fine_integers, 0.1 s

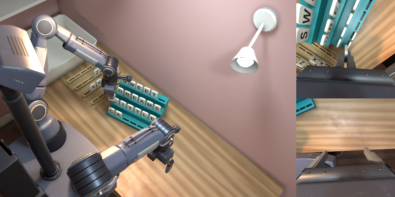R 261 -321 281, 0 0 -100, 0 -100 0, 110. L 422 101 158, 0 0 -100, -83 -57 0, 7. Base. Camera -168 -573 1342, 48 36 -80, 66 -75 6
26084,-32067,28140,31413,3,-30,11000,42218,10129,15780,-27763,14635,15,707,0,0,0

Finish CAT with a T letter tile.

26077,-32081,28137,31422,2,-18,11000,42603,4386,14408,-25297,18579,26,6,-8,2,-4
